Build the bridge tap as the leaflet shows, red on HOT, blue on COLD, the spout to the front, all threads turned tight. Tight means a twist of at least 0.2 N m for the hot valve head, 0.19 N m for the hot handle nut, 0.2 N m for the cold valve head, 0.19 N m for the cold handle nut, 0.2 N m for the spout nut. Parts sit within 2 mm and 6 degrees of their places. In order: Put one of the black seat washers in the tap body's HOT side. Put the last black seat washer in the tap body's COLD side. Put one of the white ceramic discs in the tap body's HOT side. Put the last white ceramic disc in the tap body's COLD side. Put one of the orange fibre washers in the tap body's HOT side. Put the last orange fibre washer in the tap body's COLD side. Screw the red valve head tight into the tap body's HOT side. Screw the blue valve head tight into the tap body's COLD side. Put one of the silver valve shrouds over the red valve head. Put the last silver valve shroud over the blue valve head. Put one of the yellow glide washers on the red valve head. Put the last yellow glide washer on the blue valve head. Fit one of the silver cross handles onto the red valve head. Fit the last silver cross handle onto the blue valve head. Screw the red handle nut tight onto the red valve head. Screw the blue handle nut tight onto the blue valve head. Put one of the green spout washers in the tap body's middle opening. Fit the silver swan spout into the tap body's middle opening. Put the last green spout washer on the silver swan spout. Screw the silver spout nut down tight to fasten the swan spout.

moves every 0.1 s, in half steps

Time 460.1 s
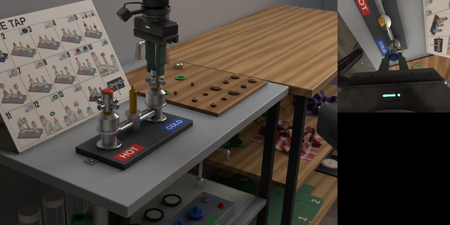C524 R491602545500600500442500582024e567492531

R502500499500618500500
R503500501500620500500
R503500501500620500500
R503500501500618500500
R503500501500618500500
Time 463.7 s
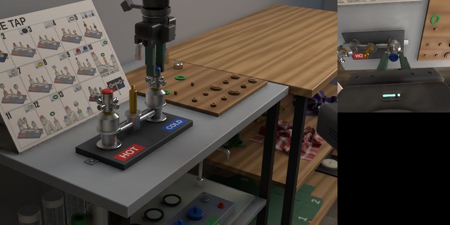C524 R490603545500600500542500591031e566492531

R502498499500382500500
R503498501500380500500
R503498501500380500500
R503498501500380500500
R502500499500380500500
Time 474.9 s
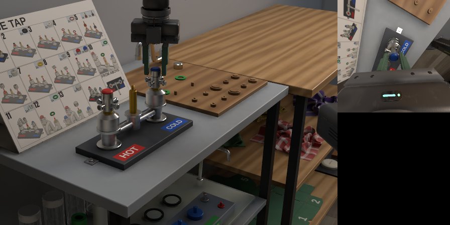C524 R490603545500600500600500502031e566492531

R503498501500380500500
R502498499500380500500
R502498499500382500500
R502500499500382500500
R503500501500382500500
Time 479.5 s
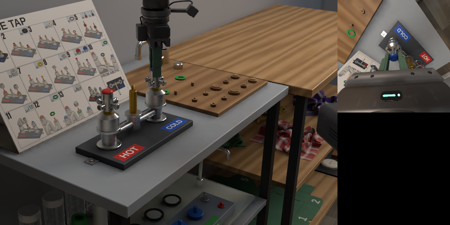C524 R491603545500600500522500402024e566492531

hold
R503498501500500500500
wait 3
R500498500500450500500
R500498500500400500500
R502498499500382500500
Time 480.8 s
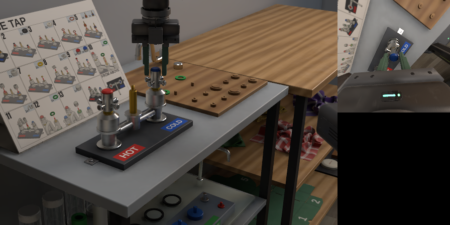C524 R491603545500600500600500502031e566492531

R503498501500382500500
R503498501500380500500
R503498501500380500500
R500498500500382500500
R500500500500382500500
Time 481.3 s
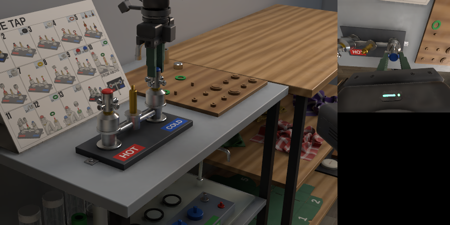C524 R491603545500600500532500595031e566492531

R502500499500382500500
R503498501500382500500
R503498501500382500500
R503498501500380500500
R502500499500380500500
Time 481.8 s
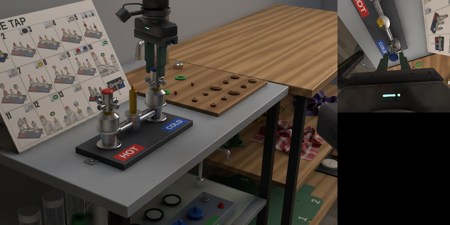C524 R491603546500600500428500570031e566492531

R502500499500382500500
R502498499500382500500
R503498501501382502500
R503498501501382502500
R503498501500382500500
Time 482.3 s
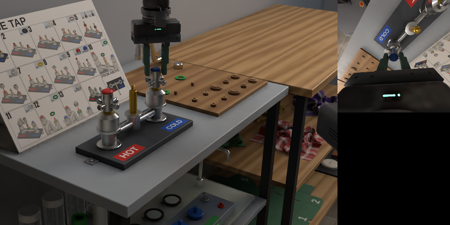C524 R491603545500600500403500477031e566492531

R500498500500390500469
R500500500500430500500
hold
R503500501500496500500
R502498499
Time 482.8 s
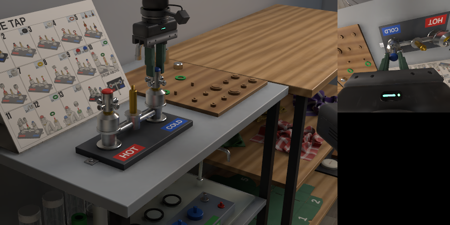C524 R490603546500600500436500423024e566492531

hold
R502498499500510500500
R502498499500550500500
R502498499500594500500
R502498499500614500500
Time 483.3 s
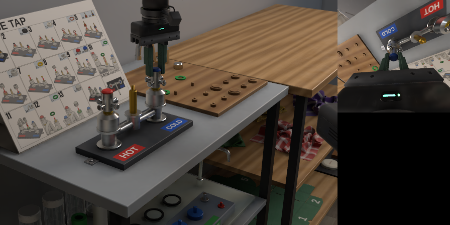C524 R490603546500600500413500451024e566492531

R502498499500618500500
R502498499500620500500
R502498499500620500500
R502498499500618500500
R502498499500618500500
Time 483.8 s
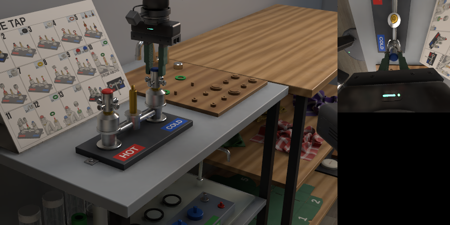C524 R491603546500600500418500557024e566492531

R500498500500620500500
R500500500500620500500
R500500500500618500500
R500500500500618500500
R500500500500618500500
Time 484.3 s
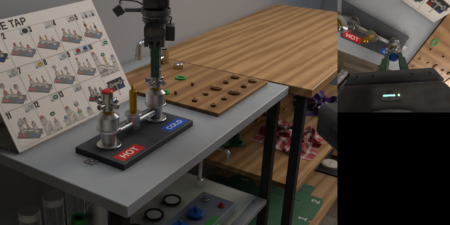C524 R491603545500600500515500599024e566492531

R500500500500620500500
R500500500500620500500
R501500502500618500500
R501500502500618500500
R501500502500620500500
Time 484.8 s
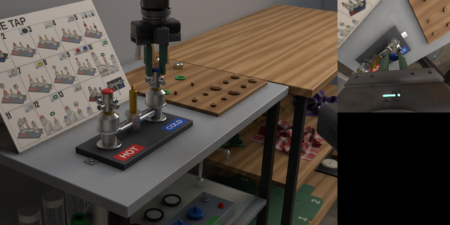C524 R491603545500600500596500529024e566492531

R501500502500620500500
R501500502500618500500
R503500501500618500500
R503500501500612500500
R503500501500570500500
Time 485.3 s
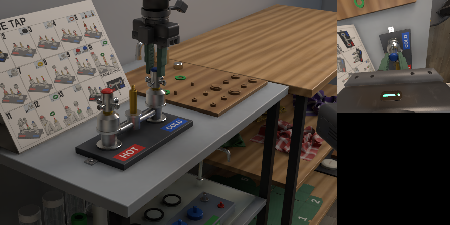C524 R490603545500600500570500429025e566492531

R503498501500526500500
hold
hold
R503498501500550500500
R503498501500590500500
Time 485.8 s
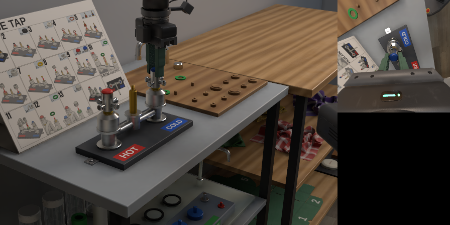C524 R491603545500600500550500413025e566492531

R500498500500566500500
R500500500500526500500
hold
hold
R502500499500502500510
R502500499500500500507
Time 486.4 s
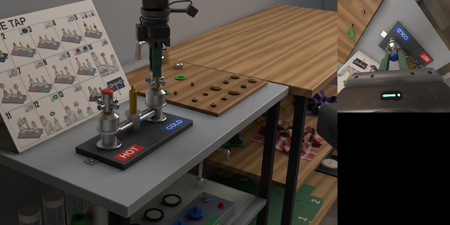C524 R491603545500600500522500403024e566493531

hold
hold
R503494501
R503474503
R502452506
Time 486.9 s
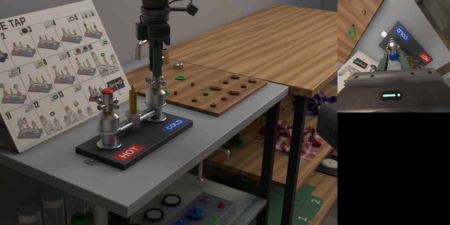C524 R491601546500600500523500403031e567492531

R502444514500490500500
R504452526500474500500
R507480542500444500500
R508508552500416500500
R508530560500404500500
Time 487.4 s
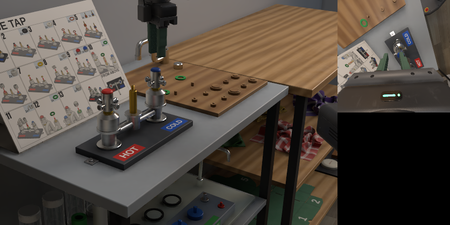C524 R491594554500600500559500419031e570489535

R508544565500400500514
R508552567500400500500
R510552566500400500500
R510552564500400500500
R508552565500400500500
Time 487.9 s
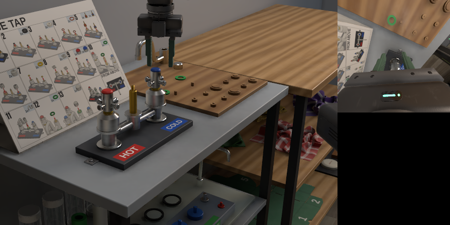C524 R493606570500600500599500490045e564495544

R508552567500400500500
R510550564501402502500
R509550562501406502500
R510550558500416500500
R506546546500446500500
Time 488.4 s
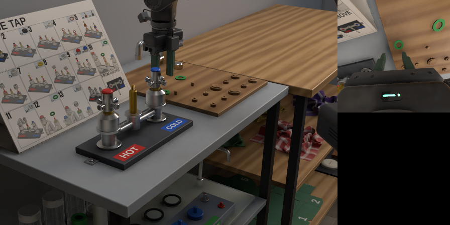C524 R495622589500600500564500577045e557503555

R505538530500478500500
R504522513
R504506505
hold
hold
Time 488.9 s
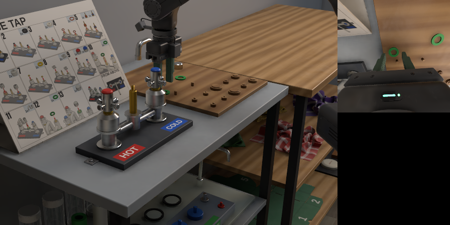C524 R496627594500600499556500583045e555507558

hold
hold
R501498497
R501496496
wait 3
R502520499
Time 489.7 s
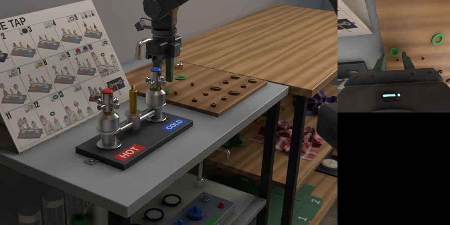C524 R495627593500600500556500583045e555507558

R504538501
R503534501
R502518499
R502506499
hold
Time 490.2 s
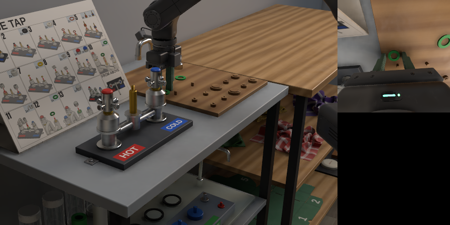C524 R496634593500600500556500583045e552510559

R502498499503500501494
hold
R502498499500500500500
R502500499500500500494
hold
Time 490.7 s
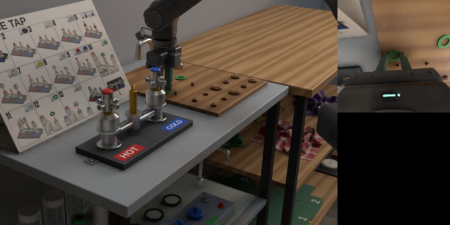C524 R495634593500600501556500583034e552510558

R502500499500500500494
hold
hold
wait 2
R502492499
R502482499
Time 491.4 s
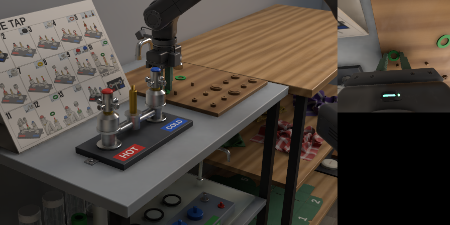C524 R495633593500600500556500583033e552510558

R501464497
R500446494
R500424485
R496406474
R490404455
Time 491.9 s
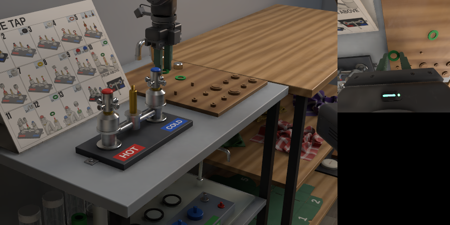C524 R495614589500600501556500583033e559501554

R485414440
R481428426
R480442414
R477456407
R476466403
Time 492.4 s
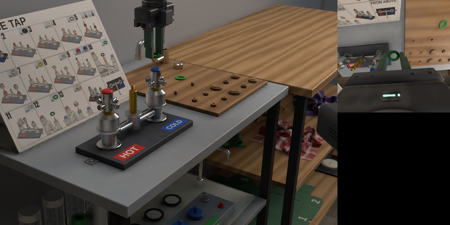C524 R489598567500600501556499583033e565494542

R475474399
R475478399
R475482399
R475488399
R475500399
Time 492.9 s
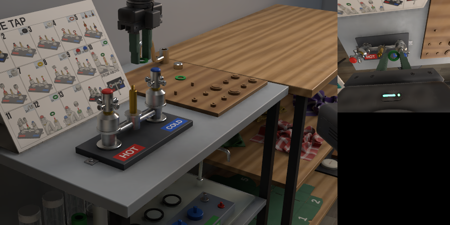C524 R482594542500600501556499583033e564494529

R477514407
R484532436
R492540467
R499528490
hold
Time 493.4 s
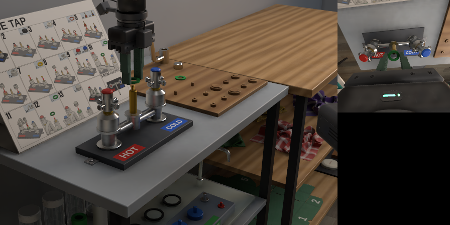C524 R478601527500600501556499583033e560498522

hold
hold
R500500500
hold
R503502501
R503504501
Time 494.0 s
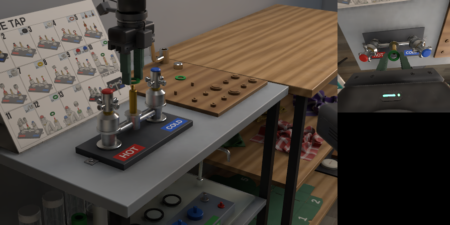C524 R478601526500600501556500583033e560498522

R501512502
R501524502
R503530501
R503526501
R503526501
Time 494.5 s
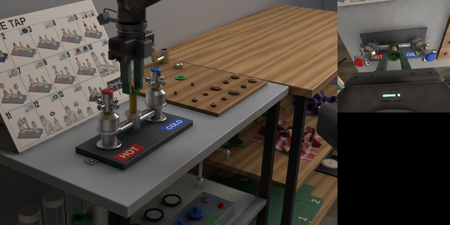C524 R478607527500600501556499583033e557501522

R502536499
R502546499
R503546501
R503538501
R502526499
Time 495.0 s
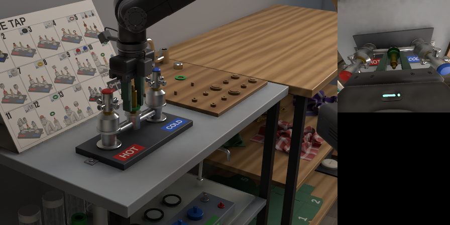C524 R478619527500600501556499583033e553505521

R500512500498500501510
R503504501
hold
hold
hold
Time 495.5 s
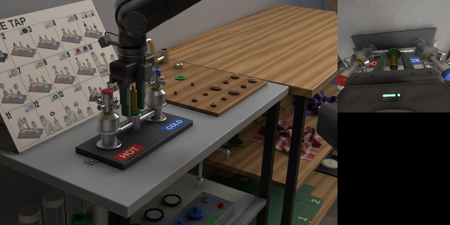C524 R478620527500600500556500583043e552506521

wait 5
R501500502
hold
hold
hold
R503470501
R503440503
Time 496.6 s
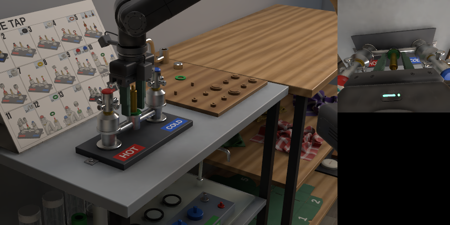C524 R478618527500600500556500583043e553505522

R504412511500502500500
R505402522500508500500
R506404540500518500500
R509418562500526500500
R512448584503532501500
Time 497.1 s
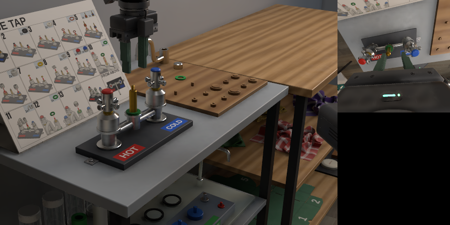C524 R479594535500600500566500575043e562495527

R515480600503536501500
R516500606500536500500
R517508610500534500500
R517510608502534499500
R515510608503536501500
